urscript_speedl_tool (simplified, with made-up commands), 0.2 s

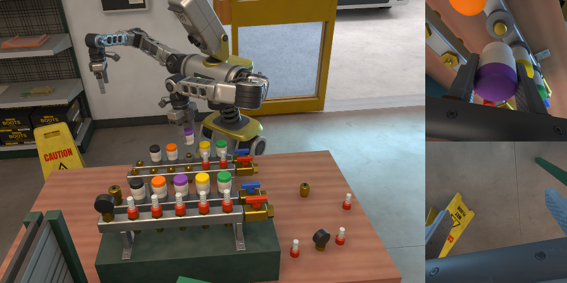R -532 661 1543, 0 100 0, 13 0 -99, 110. L -127 718 1159, 14 98 -12, 67 0 75, 40. Base. Camera 1759, -3 54 84, 100 5 0

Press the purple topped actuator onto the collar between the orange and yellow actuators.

right: speedl(in_tool([0.000, 0.000, 0.000, 0.00, 0.00, 0.00]), a=5)
right: rq_move(0)
left: speedl(in_tool([0.056, 0.001, 0.144, 0.00, 0.00, 0.00]), a=5)
left: rq_move(185)
set_base([0.000, 0.000, 0.00])
